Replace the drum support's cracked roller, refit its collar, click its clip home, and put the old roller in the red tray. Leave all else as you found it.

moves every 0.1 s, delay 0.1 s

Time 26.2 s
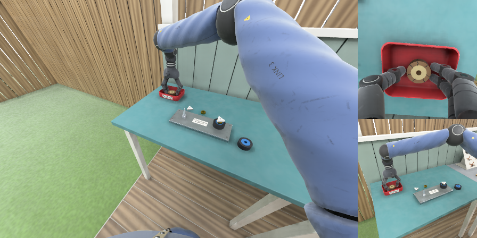C540 R491603450500600500411500545060t500459678i515541679m485542679e540498348

Rt500498499i500502499m500502499
Rt500502499
Rm500498499
Rt500503500i500499499
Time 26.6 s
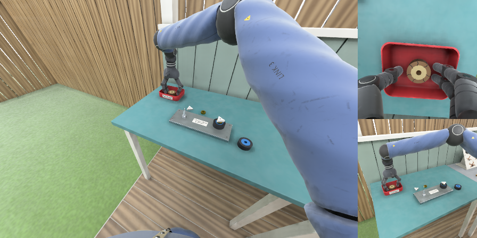C540 R491603450500600500411500545072t500453677i515547679m485547679e540498348

hold
hold
R500490499t500494500i500503500m500503500
R500479498
R500466498i500503500
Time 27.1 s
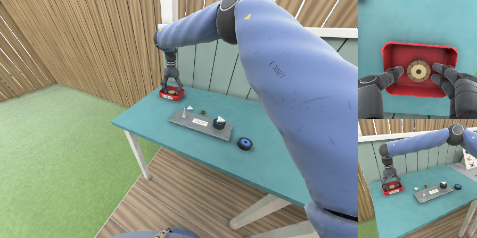C540 R491600450500600500411500545072t500453677i515547678m485547678e540497348

R502458496
R508458488t500499500
R515466479499501500500e518472488
R525479468499505500500
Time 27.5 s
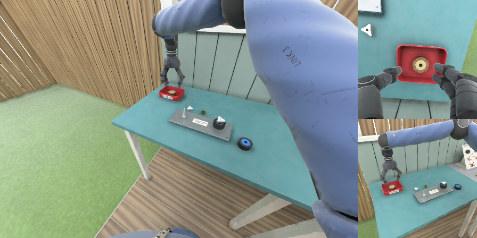C540 R493584447500600501411500545077t500450677i515549678m485549678e540488344

R531489460500510500500
R535496456500514500500
R535498454499515500500
R534500454498514500500e559491487
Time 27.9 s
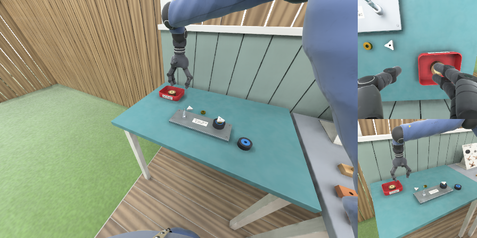C540 R506580430500600501419499559077t500449677i515549678m485549678e564477338

R533499454499514500500e555493485
R533499454499515500500e554497485
R533500455499515500500e548492480
R534500455498515500500e542486475
